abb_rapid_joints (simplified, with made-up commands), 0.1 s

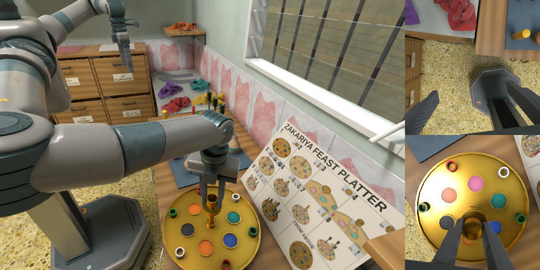R joints 51 91 -66 104 -93 76 150, 421 -629 130, 0 0 -100, 68 -73 0, 35. L joints 113 47 -96 135 -72 87 -93, 416 195 325, 0 0 -100, 0 -100 0, 128. Torso joints 812. Base. Camera 204 -938 633, 42 70 -57, 86 -51 0
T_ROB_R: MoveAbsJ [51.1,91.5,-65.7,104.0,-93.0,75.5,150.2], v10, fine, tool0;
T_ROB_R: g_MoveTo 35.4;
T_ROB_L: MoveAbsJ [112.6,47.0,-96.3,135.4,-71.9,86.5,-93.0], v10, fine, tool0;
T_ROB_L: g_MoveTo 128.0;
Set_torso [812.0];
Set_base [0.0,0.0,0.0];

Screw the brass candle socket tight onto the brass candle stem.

T_ROB_R: MoveAbsJ [51.1,91.4,-65.8,104.1,-93.0,75.4,148.5], v10, fine, tool0;
T_ROB_R: g_MoveTo 47.4;
Set_base [0.2,0.1,0.0];
